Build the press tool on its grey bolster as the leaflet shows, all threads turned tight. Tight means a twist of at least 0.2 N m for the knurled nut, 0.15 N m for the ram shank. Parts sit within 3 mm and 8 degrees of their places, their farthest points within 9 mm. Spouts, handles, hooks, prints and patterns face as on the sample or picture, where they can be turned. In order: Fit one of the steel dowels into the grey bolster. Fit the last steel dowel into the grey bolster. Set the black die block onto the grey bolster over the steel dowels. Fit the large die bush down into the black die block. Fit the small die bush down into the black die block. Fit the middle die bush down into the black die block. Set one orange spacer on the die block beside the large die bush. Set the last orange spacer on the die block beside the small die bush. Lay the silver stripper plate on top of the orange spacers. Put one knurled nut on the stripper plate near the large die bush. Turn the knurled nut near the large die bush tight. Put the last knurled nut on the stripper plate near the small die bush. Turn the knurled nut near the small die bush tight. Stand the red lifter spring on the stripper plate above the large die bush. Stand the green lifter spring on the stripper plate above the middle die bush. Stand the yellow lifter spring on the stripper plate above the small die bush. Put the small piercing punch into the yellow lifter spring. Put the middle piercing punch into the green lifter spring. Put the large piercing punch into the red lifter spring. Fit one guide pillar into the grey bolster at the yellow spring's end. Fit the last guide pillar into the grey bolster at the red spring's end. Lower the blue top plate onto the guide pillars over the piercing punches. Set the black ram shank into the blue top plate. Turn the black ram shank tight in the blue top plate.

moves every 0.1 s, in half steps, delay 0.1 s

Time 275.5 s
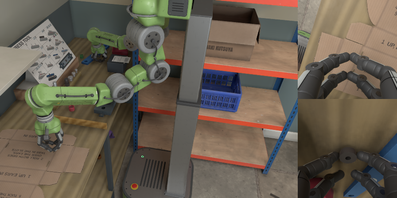C539 R418745669503590543400500507028t518480647i518524647m482512647r482488647e482677602 L408713432500600500403500476000t518510646i518497646m482494646r482507646e474666470

Rm500495500r500506500
Rm500494500r500506500
Rt500502499i500498499m500498499r500502499
Rt500507498i500491498m500493496r500507496
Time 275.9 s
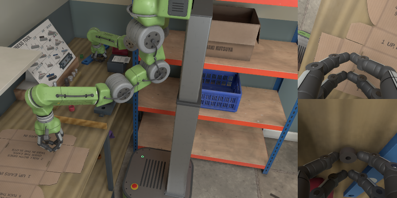C539 R418745669503590543400500507028t518480647i518524646m482507647r482493647e482677602 L408713432500600500403500476000t518510646i518497646m482494646r482507646e474666470

Rt500503500i500498500m500497499r500503499
Rt500501500i500498500m500497499r500503499
Rt500505498i500492497m500491496r500509496
Rt500510496i500485495m500485493r500515493
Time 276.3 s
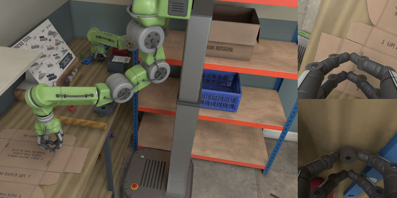C539 R418745669503590543400500507025t518482647i518522646m482506646r482494646e482677602 L408713432500600500403500476000t518510646i518497646m482494646r482507646e474666470

Rt500511496i500484495m500484492r500516492
Ri500484495m500484492r500516492
Rm500484492r500516492
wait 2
R502486495 L501504515500502500500t500500499i500500499m500501499r500500499
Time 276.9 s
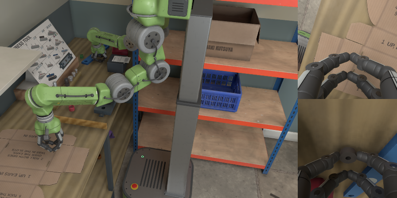C539 R418745669503590543400500507022t519483646i518521646m482506646r482495646e482677602 L408713432500600500403500476000t518510646i518497646m482494646r482507646e474666470

R503474487500496500500 L499508534500504500500t500509501i500489501m500490501r500510501
R502464468498490501500 L498514559500508500500t500518501i500476501m500478501r500521501
R504458445496486500500 L498518577500512500500t500519501i500473501m500476501r500524501
R506448426495480498500 L497522593500514500500t500513500r500517500
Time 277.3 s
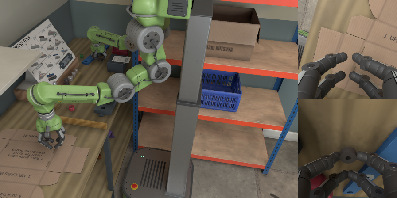C539 R418739664500590543400500502022t519483646i518521646m482506646r482495646e486677598 L407716442500600499402500481024t518523647i518483647m482481647r482519647e477668474

R507444414495474498500 L496524600500514500500
R509444404495472498500 L495524603503514501500
R512448401495470498500 L492524602503514501500
R515456399495468498500 L493524604502516499500
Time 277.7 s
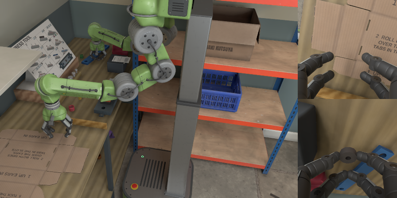C539 R419729648494592540401500486022t519483646i518521646m482506646r482495646e493677592 L406720460500600499401500490047t518531647i518469647m482469647r482531646e480671479

R519464397496466497500 L493524604500516500500
R525470396497466499500 L494524601501514502500
R530474398496464500500e563506474 L495524603503514501500e501508511
R537474399496460502500 L495524603503514501500
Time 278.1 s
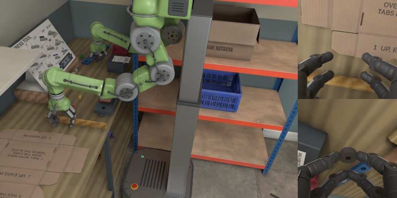C539 R422721626486592536407500462022t519483646i518521646m482506646r482495646e505676584 L404726482501600499400501501047t518532647i518468647m482468647r482532646e480674484

R545474400498458501500 L492524602503514501500
R553476403501458502500 L493522604503516501500
R560478408501456502500 L493522604503516501500
R569482413504454503500 L493524604503514501500
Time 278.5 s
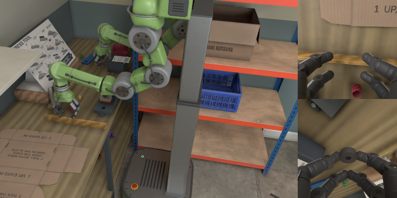C539 R433715602473592529425499434022t519483646i518521646m482506646r482495646e527676581 L403732507501600499401501514047t518532647i518468647m482468647r482532646e476676490

R573492422504454505500 L492524602501514502500
R568518440504460505500 L493522595501514502500
R553540458504470503500 L493518586503512501500
R531546478501482502500 L494514565503508501500
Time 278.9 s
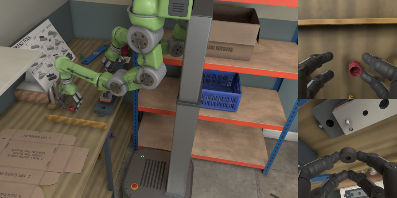C539 R446716587462590522449500414022t519483646i518521646m482506646r482495646e546674587 L401737528501600499403501524047t518532647i518468647m482468647r482532646e470677498

R511540490 L495508545503506501500
R503524496 L497504521
hold
hold
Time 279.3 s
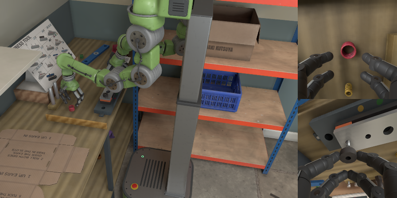C539 R448723586461590520453499412022t519483646i518521646m482506646r482495646e548674588 L400739537501600499404501527047t518532647i518468647m482468647r482532646e468676501

L503498496500500500500
hold
hold
hold
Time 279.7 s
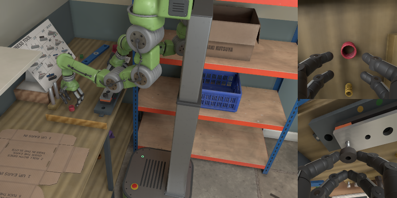C539 R449723585461590520453499412022t519483646i518521646m482506646r482495646e548674588 L400739537501600500404501527047t518532647i518468647m482468647r482532646e468676501

hold
hold
R504498498 L500498496
hold
hold
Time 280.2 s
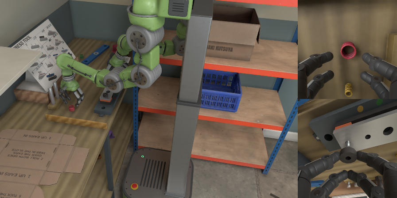C539 R449723585461590520453499412022t519483646i518521646m482506646r482495646e548674588 L400739536501600500404501527047t518532647i518468647m482468647r482532646e468676501

hold
R502502499
R501506497
R501506497e498514501 Le500498500
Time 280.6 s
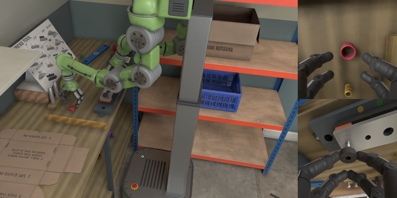C539 R449723585461590520453499412022t519483646i518521646m482506646r482495646e548674588 L400739536501600500404501527047t518532647i518468647m482468647r482532646e468676501

R502504499e500514500
R502504499e500512500 Le500498500
R502504499
R504504498
